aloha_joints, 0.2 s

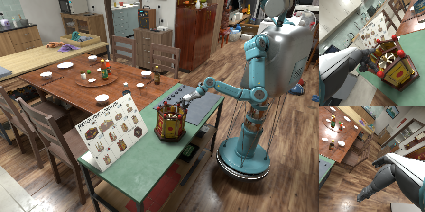R joints 121 21 -60 83 77 -115 57, 460 -110 691, 0 0 -100, 100 0 0, 96, tips 15 -12 123, 21 106 124, 4 106 125. L joints -33 21 55 118 11 -67 43, 171 660 203, 6 18 -98, -29 -94 -19, 0, tips 55 -86 90, 23 -42 122, 6 -43 74. Torso joints 403. Base. Camera -549 1433 927, 65 -51 -55, -62 -79 0
[-0.577, 0.359, 0.964, 2.054, 0.196, -1.177, 0.743, 0.00, 0.055, -0.086, 0.090, 0.023, -0.042, 0.122, 0.006, -0.043, 0.074, 2.110, 0.359, -1.043, 1.453, 1.342, -2.009, 1.000, 1.00, 0.015, -0.012, 0.123, 0.021, 0.106, 0.124, 0.004, 0.106, 0.125, 0.403, 0.000, 0.000, 0.000]

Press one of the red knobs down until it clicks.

[-0.573, 0.362, 0.955, 2.029, 0.195, -1.167, 0.738, 0.00, 0.032, -0.047, 0.080, 0.016, -0.034, 0.118, 0.006, -0.043, 0.075, 2.111, 0.357, -1.044, 1.450, 1.341, -2.009, 1.000, 1.00, 0.015, -0.012, 0.123, 0.021, 0.106, 0.124, 0.004, 0.106, 0.125, 0.403, 0.000, 0.000, 0.000]
